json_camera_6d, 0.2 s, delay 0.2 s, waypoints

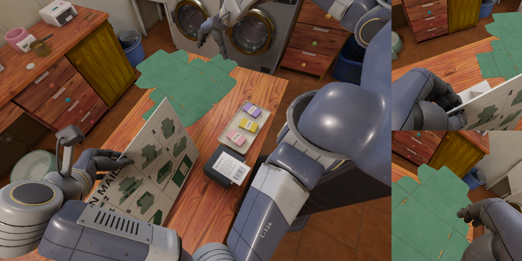R 58 -291 675, 10 49 87, -75 -53 39, 96, tips 15 -12 123, 21 106 124, 4 106 125, -13 107 122, -28 104 102. L -175 75 464, 58 10 81, 75 34 -57, 0, tips 16 -41 123, 20 -54 124, 3 -51 125, -12 -49 121, -27 -51 109. Base. Camera 1550, -10 -49 -87
{"right": {"position": [0.058, -0.291, 0.675], "rotation": [-0.651, 0.692, -0.312, -0.752, -0.532, 0.389], "gripper": 0.096, "thumb": [0.015, -0.012, 0.123], "index": [0.021, 0.106, 0.124], "middle": [0.004, 0.106, 0.125], "ring": [-0.013, 0.107, 0.122], "little": [-0.028, 0.104, 0.102]}, "left": {"position": [-0.175, 0.075, 0.464], "rotation": [0.331, -0.936, -0.120, 0.747, 0.338, -0.573], "gripper": 0.000, "thumb": [0.016, -0.041, 0.123], "index": [0.020, -0.054, 0.124], "middle": [0.003, -0.051, 0.125], "ring": [-0.012, -0.049, 0.121], "little": [-0.027, -0.051, 0.109]}, "base": [0.000, 0.000, 0.000]}

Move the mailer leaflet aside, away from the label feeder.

{"right": {"position": [0.058, -0.291, 0.675], "rotation": [-0.651, 0.691, -0.313, -0.752, -0.533, 0.388], "gripper": 0.096, "thumb": [0.015, -0.012, 0.123], "index": [0.021, 0.106, 0.124], "middle": [0.004, 0.106, 0.125], "ring": [-0.013, 0.107, 0.122], "little": [-0.028, 0.104, 0.102]}, "left": {"position": [-0.178, 0.068, 0.453], "rotation": [0.327, -0.937, -0.121, 0.741, 0.334, -0.582], "gripper": 0.000, "thumb": [0.019, -0.071, 0.107], "index": [0.020, -0.039, 0.117], "middle": [0.005, -0.041, 0.119], "ring": [-0.012, -0.046, 0.120], "little": [-0.027, -0.051, 0.109]}, "base": [0.001, 0.000, 0.000]}
